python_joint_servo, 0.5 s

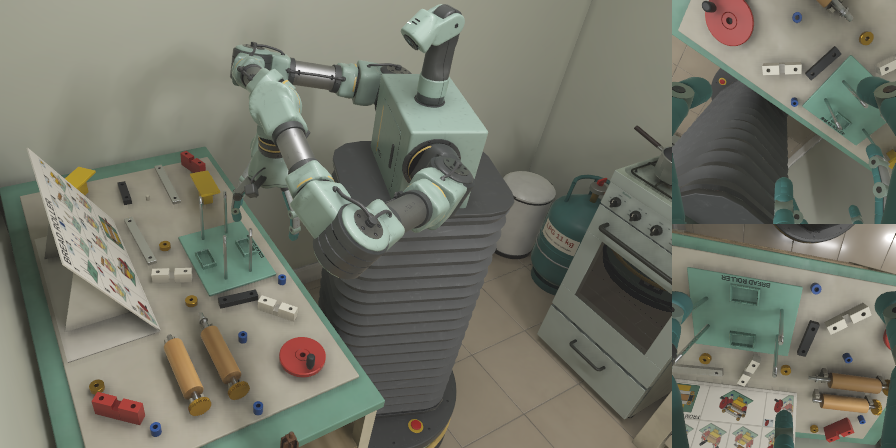R joints 97 5 -75 105 -125 129 146, 380 53 1076, 0 0 -100, 0 100 0, 142, tips 0 -82 147, 71 41 147, -71 41 147. L joints 108 48 -76 118 -117 137 22, 389 228 1140, -1 0 -100, 100 -2 -1, 120, tips 0 69 147, 59 -34 147, -59 -34 147. Torso joints 369. Base. Camera 481 1108 1847, -19 -75 -63, -98 17 9
right.servo_j([1.699, 0.088, -1.318, 1.831, -2.183, 2.247, 2.546])
right.gripper.move(0.142)
right.move_thumb(0.000, -0.082, 0.147)
right.move_index(0.071, 0.041, 0.147)
right.move_middle(-0.071, 0.041, 0.147)
left.servo_j([1.889, 0.841, -1.332, 2.056, -2.050, 2.397, 0.377])
left.gripper.move(0.120)
left.move_thumb(0.000, 0.069, 0.147)
left.move_index(0.059, -0.034, 0.147)
left.move_middle(-0.059, -0.034, 0.147)
torso.move(0.369)
base.move(0.000, 0.000, 0.000)

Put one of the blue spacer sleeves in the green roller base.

right.servo_j([1.699, 0.089, -1.317, 1.833, -2.182, 2.247, 2.547])
left.servo_j([1.797, 0.883, -1.368, 2.081, -2.089, 2.297, 0.310])
left.gripper.move(0.084)
left.move_thumb(0.000, 0.055, 0.147)
left.move_index(0.040, -0.023, 0.147)
left.move_middle(-0.040, -0.023, 0.147)
